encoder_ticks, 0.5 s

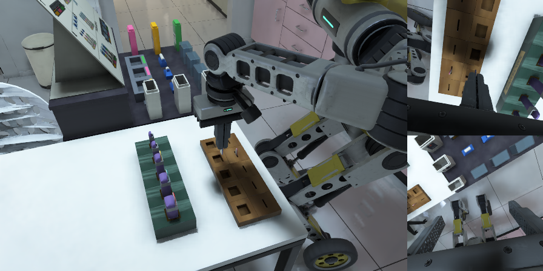R joints 145 26 -113 88 -42 98 -125, 388 -111 331, 0 0 -100, 0 -100 0, 110. L joints 120 60 -118 115 -77 83 -22, 394 263 101, 0 0 -100, 95 30 0, 1. Torso joints 246. Base. Camera 440 732 541, -1 -75 -67, -100 2 -1
3699,2342,763,3048,1567,3159,627,110,3416,2731,709,3353,1173,2996,1793,1,246,0,0,2048

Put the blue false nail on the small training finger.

3699,2341,763,3046,1568,3160,626,110,3354,2517,750,2975,1243,3027,1626,0,245,0,0,2048
